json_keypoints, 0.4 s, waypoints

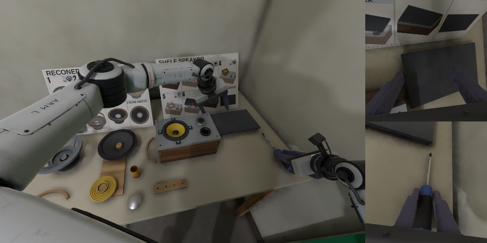R 566 -266 25, 63 20 -75, 48 -86 18, 29. L 676 30 83, 30 -29 -91, 46 -79 41, 94. Base. Head 18 46. Camera 146 25 536, 66 22 -72, 31 -95 0
{"right": {"points": [490.8, -289.2, 115.3, 554.4, -244.7, 20.6, 577.9, -286.7, 29.3]}, "left": {"points": [639.8, 64.8, 191.5, 702.0, -15.5, 105.8, 649.8, 74.7, 59.4]}, "base": [0.0, 0.0, 0.000], "head": [0.318, 0.801]}

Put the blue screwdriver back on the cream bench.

{"right": {"points": [490.2, -289.2, 113.9, 548.8, -236.0, 17.2, 582.2, -296.2, 29.6]}, "left": {"points": [640.1, 64.3, 191.7, 702.0, -15.8, 105.7, 650.3, 74.8, 59.7]}, "base": [0.0, -0.1, 0.000], "head": [0.317, 0.801]}
